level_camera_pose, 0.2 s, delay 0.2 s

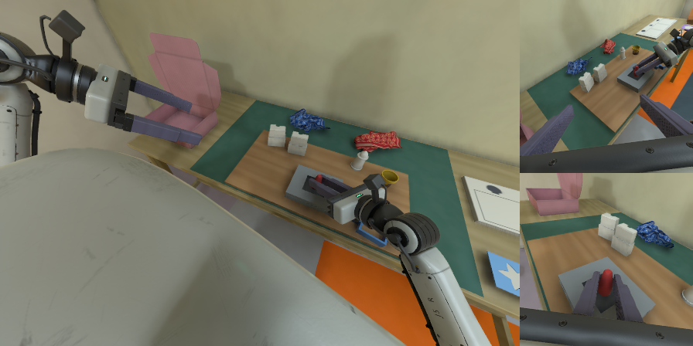R 181 440 314, -35 50 79, 92 0 40, 26. L -165 243 348, 74 60 30, 37 -1 -93, 128. Base. Camera 511, 0 79 62, 100 0 0
R545610329465550579592500540026 L459561337574560530537499407128 B500500500

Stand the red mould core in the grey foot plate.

R545614329465550579592500540023
